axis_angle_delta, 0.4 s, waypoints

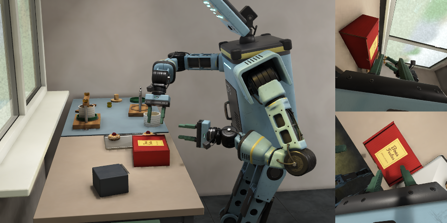R 435 -28 158, 12 41 -90, 96 -28 0, 50. L 324 119 152, 93 -36 1, -1 0 100, 40. Base. Camera 453 1843 703, -4 -97 -26, -100 4 0

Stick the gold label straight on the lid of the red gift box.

right position: 1.1 -5.3 3.4; rotation: -0.71 0.57 0.41 0.3
left position: 0.0 0.0 0.0
